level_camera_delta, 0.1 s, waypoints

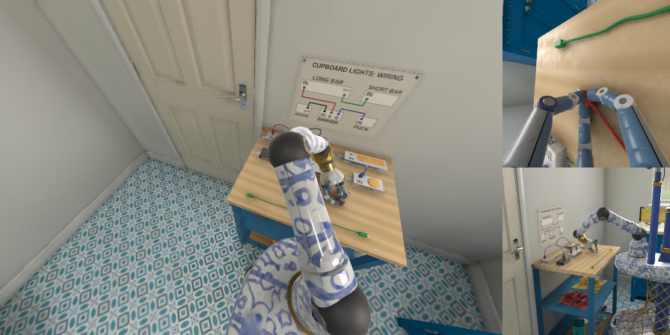R 371 647 311, 42 69 -59, -40 72 57, 8, tips 0 -11 146, 12 3 145, -12 3 145. Base. Camera 661, 0 80 60, 100 0 0

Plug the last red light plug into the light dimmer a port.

R499490501500500500492t500509496i488497494m512497494 B500500500
